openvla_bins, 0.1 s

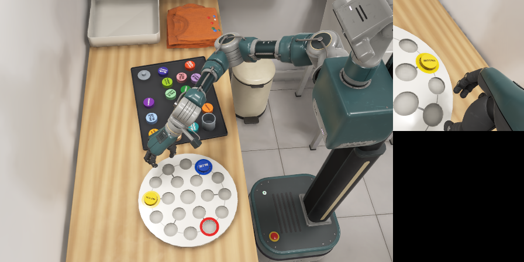R -116 97 1302, 0 54 84, -88 39 -25, 49, tips 15 15 124, 24 79 126, 6 79 125, -10 41 65, -22 39 58. Base. Camera 1232, -1 -54 -84

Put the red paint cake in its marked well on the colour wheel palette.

135 112 137 128 129 129 130 128 128 128 128 128 128 128 128 128 128 128 128 128 128 128 128 128 128
